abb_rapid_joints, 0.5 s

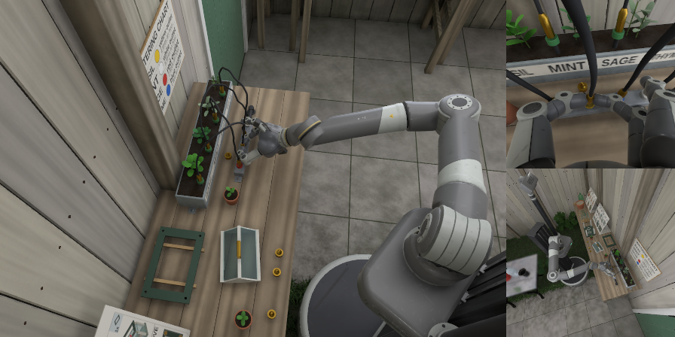R joints 72 97 73 115 53 -34 -37, 709 -6 56, 73 37 -58, 41 -91 -6, 6, tips 0 -17 157, 30 94 176, 0 13 160, -30 98 175. Torso joints 797. Base. Camera 164 471 1150, 36 -35 -87, -73 -68 -3
MoveAbsJ [71.9,96.6,73.4,115.0,53.1,-33.6,-37.2], vmax, fine, tool0;
g_MoveTo 6.4;
Set_thumb [0.0,-16.9,156.9];
Set_index [30.3,94.2,176.2];
Set_middle [0.0,12.8,159.9];
Set_ring [-30.3,98.0,174.9];
Set_torso [796.9];
Set_base [0.0,0.0,0.0];

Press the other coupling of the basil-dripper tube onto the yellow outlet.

MoveAbsJ [71.6,98.1,73.7,115.3,51.4,-36.7,-37.0], vmax, fine, tool0;
g_MoveTo 0.0;
Set_thumb [0.0,2.5,144.8];
Set_index [30.3,94.2,176.8];
Set_middle [0.0,-18.6,137.5];
Set_ring [-30.3,94.6,176.5];
Set_torso [795.2];
